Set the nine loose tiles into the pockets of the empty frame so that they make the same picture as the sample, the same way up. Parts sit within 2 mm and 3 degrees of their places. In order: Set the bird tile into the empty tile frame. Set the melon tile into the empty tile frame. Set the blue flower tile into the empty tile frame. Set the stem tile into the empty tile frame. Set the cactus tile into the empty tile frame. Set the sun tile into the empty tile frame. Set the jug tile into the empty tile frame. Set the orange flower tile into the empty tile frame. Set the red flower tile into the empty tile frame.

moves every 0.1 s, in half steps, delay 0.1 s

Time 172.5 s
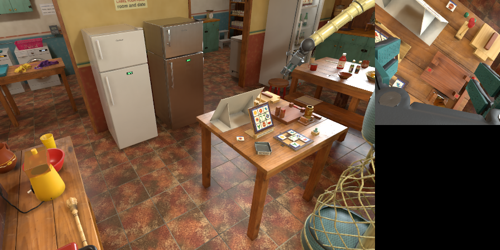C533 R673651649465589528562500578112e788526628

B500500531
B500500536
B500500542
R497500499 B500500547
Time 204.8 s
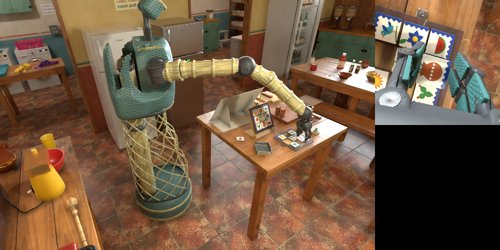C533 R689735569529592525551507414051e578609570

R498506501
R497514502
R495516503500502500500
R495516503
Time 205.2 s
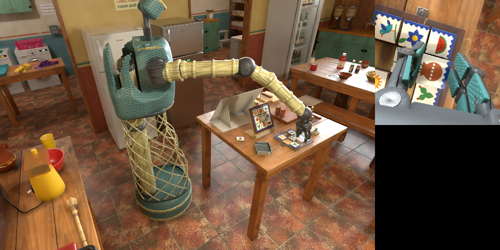C533 R689738569529592525551507414051e578610570

R497514504
R498512501
R500510500
R500510500
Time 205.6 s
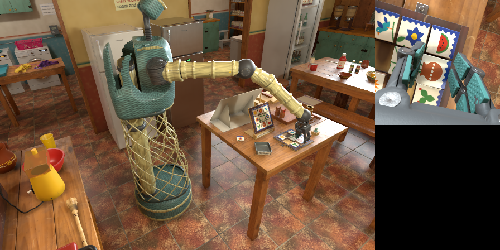C533 R689741569529592525550507414051e578613570

R498506501
R498504501
hold
R501500502
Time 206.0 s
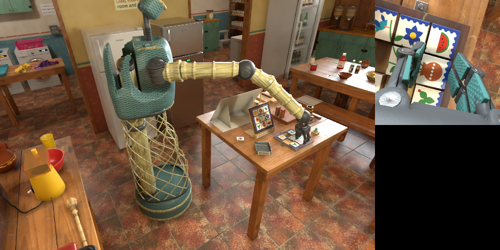C533 R689742569529592525550507414051e579614570

R503498501
R502498499499500498500
R502498499502500495500
R500498500503500494500
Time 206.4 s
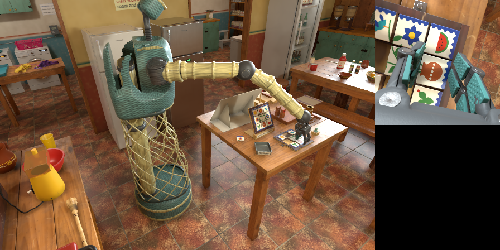C533 R689742569530592525551507414051e578614569

R498500501505500493500
R498500501503500494500
hold
hold
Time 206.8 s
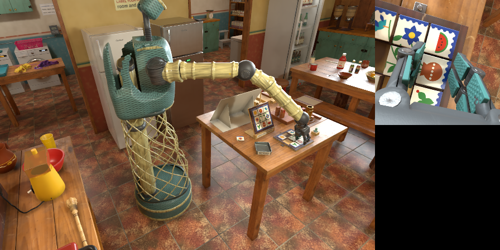C533 R689743569534590527551507414051e578613566

hold
R499498503502500499514
R499498503502500499509
hold
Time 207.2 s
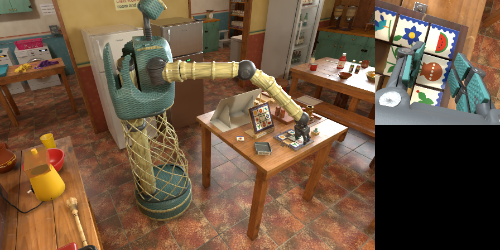C533 R689743569534590527551507414060e578613565

hold
R498488501
R497470499
R477452492496506500500
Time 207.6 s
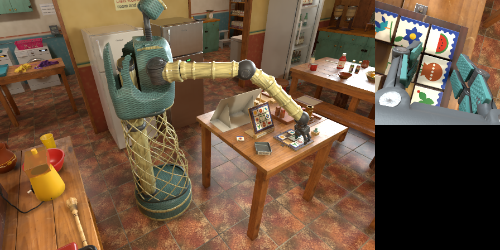C533 R689740569534590527551507414060e577610565

R442446482490514499500
R412444474486520496500
R395452467484522495500
R389460466485524497500
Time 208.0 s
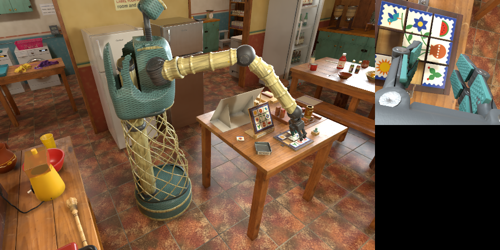C533 R672729563540591515539498408060e572584563

R386470472486524499500
R383478483488524500507
R379484497492522502500
R377490509495520503512
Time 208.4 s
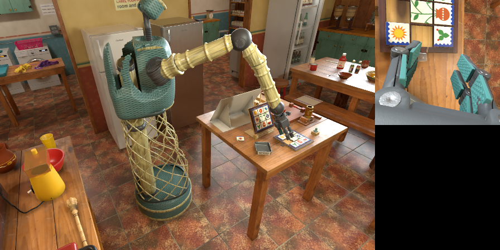C533 R645723560543590499521489403070e564566560

R379496517499518503500e470454480
R379502522502516503500e472466466
R380504524504514503500e471474452
R378502524506514503500e468484438
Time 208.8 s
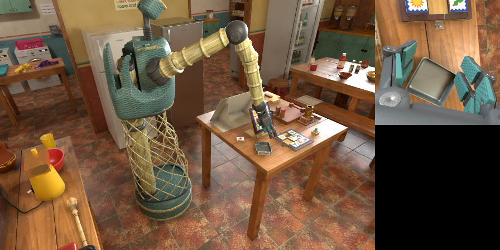C533 R622723564542591496511491401074e557558551

R378502524509514504500e463492426
R386504534509514504503e469502433
R397508553509514504500e485512453
R419514577508514502500e507522484
